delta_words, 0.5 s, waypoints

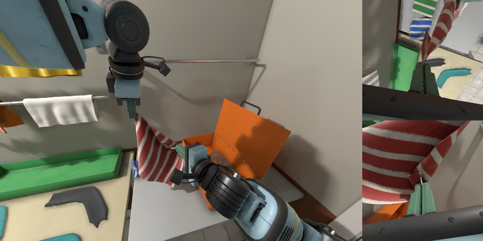R -5 297 331, -50 17 85, -2 -98 19, 2. L -143 151 321, -21 94 27, 24 32 -92, 2. Base. Head -4 29. Camera 1348, 0 48 88, 100 0 0

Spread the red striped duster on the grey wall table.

R right 6 up 13 away 21 tipnear 19 ccw 11 tipright 1 close 2 L left 33 down 30 tipaway 3 cw 2 tipright 7 open 3 B500500500
